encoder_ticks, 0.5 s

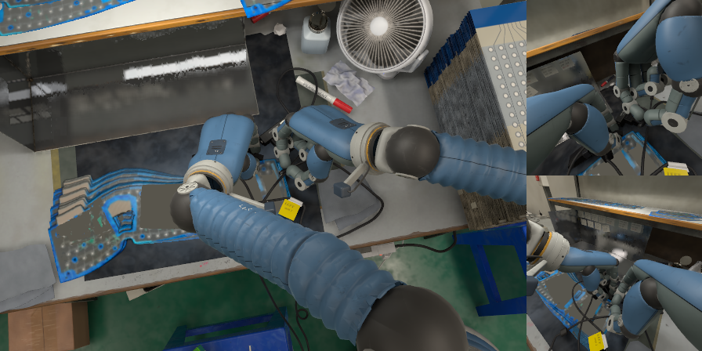R joints 96 -16 83 50 87 50 -119, 726 398 106, -21 37 -90, 95 30 -10, 0, tips 30 62 177, 34 86 179, 11 72 101, -19 70 89. L joints 124 5 -33 86 -87 51 84, 786 465 43, 4 -24 -97, -98 18 -8, 0, tips 27 -58 198, 30 -91 200, 11 -70 110, -18 -65 97. Torso joints 97. Camera 495 495 1066, 23 -4 -97, -18 -98 0
3141,1870,2998,2614,3042,2616,696,0,30,62,177,34,86,179,11,72,101,-19,70,89,3457,2108,1670,3023,1060,2631,3003,0,27,-58,198,30,-91,200,11,-70,110,-18,-65,97,97

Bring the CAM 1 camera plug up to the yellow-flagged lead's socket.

3141,1871,2998,2615,3041,2616,697,0,31,71,173,35,77,174,11,72,100,-19,70,89,3484,2104,1664,3040,1052,2633,3010,0,30,-90,186,36,-58,186,11,-72,102,-18,-68,91,97
